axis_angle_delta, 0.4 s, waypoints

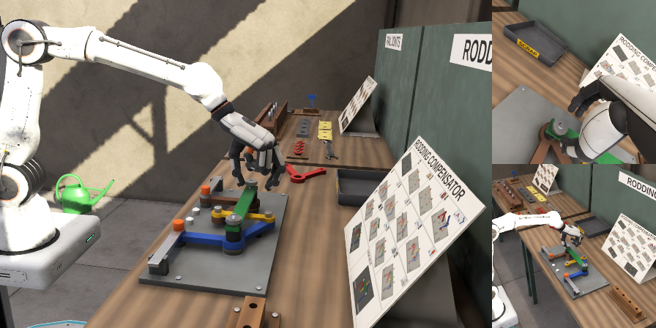R 677 115 962, 1 0 -100, 100 -4 1, 56, tips 21 29 176, 34 105 178, 9 105 178, -14 57 94, -30 56 85. Base. Camera 795 -900 1341, -13 94 -31, 99 15 2

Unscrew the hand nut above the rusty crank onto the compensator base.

position: -1.4 2.2 0.0; rotation: -0.35 0.93 0.11 0.6; gripper: 5.5; thumb: 0.0 0.0 0.0; ring: 0.0 0.0 -0.1; little: 0.0 0.0 0.0
base: 0.0 0.0 0.0
